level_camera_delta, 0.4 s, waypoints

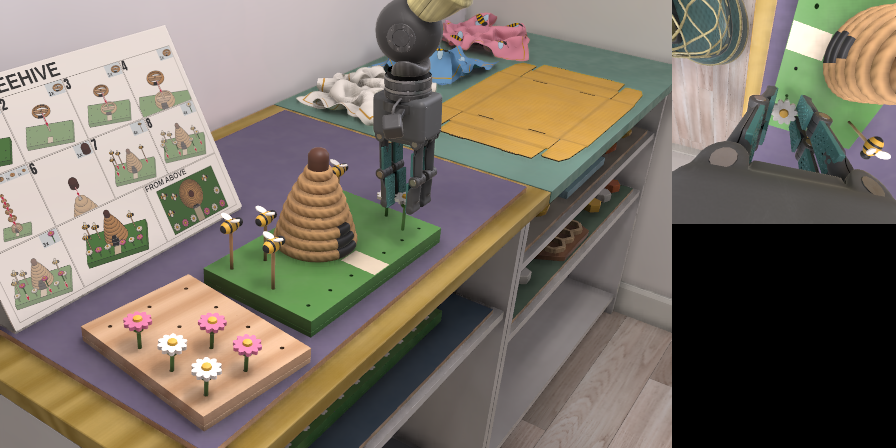R 124 542 1062, 7 100 -5, -80 8 59, 28. Camera 1414, 2 49 87, 100 -5 0

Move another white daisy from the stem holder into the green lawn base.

R501503500500501500489
